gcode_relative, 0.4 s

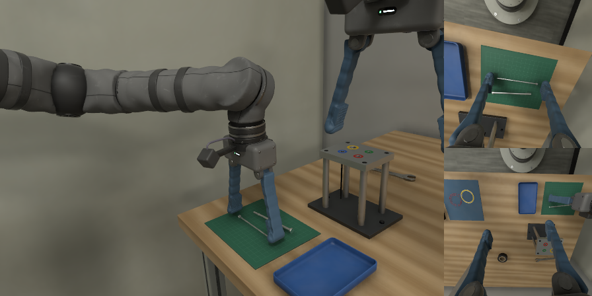R 573 -165 225, 0 0 -100, 2 100 0, 124. L 553 53 23, 0 0 -100, 18 98 0, 110. Camera 172 -307 359, 62 70 -34, 72 -69 -10

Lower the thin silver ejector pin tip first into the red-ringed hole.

T2 G91 G1 X0.2 Y0.0 Z-6.3
